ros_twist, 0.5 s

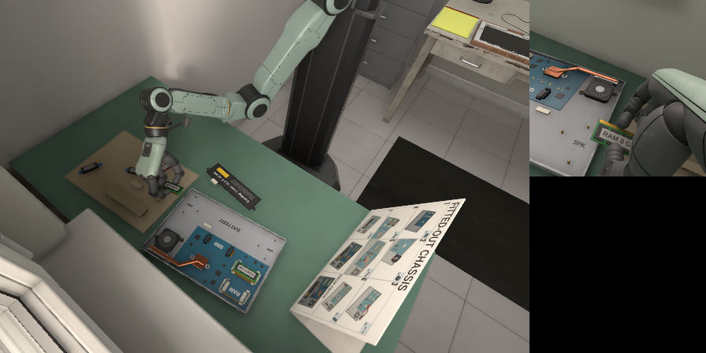R 695 -144 55, 0 41 -91, 100 4 1, 13, tips 23 34 129, 23 77 131, 8 54 75, -14 52 67. Base. Camera 991 291 836, -52 -24 -82, -51 86 7

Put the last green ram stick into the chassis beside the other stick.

twist: {linear: {x: -0.061, y: 0.216, z: 0.013}, angular: {x: -0.05, y: 0.04, z: 0.00}}
gripper: {position: 0.000}
thumb: {thumb_x: 0.000, thumb_y: 0.000, thumb_z: 0.000}
index: {index_x: 0.000, index_y: 0.000, index_z: 0.000}
middle: {middle_x: 0.000, middle_y: 0.000, middle_z: 0.000}
ring: {ring_x: 0.000, ring_y: 0.000, ring_z: 0.000}
cmd_vel: {linear: {x: 0.000, y: 0.000}, angular: {z: 0.000}}
